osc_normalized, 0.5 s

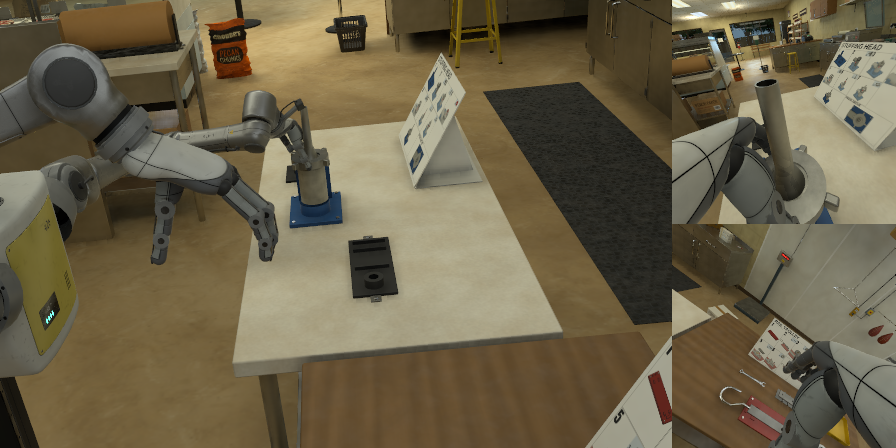R 523 -425 1390, 0 0 -100, 100 0 0, 104, tips 9 -10 133, 25 112 135, 7 113 135, -11 113 131. L 570 681 1050, 43 4 -90, 8 -100 0, 89, tips 10 3 134, 26 -102 135, 7 -102 135, -11 -43 66. Base. Camera 695 -1200 1794, -4 89 -45, 100 -1 -10

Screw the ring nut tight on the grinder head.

[0.000, 0.000, 0.000, 0.000, 0.000, 0.000, -1.00, 0.000, 0.000, 0.000, 0.000, 0.000, 0.000, 0.000, 0.000, 0.000, 0.000, 0.000, 0.000, 0.003, 0.000, 0.004, -0.011, -0.005, -0.264, -0.43, 0.001, 0.001, 0.000, 0.000, 0.000, 0.000, 0.000, 0.000, 0.000, 0.000, -0.011, -0.024, 0.000, 0.000, 0.000]
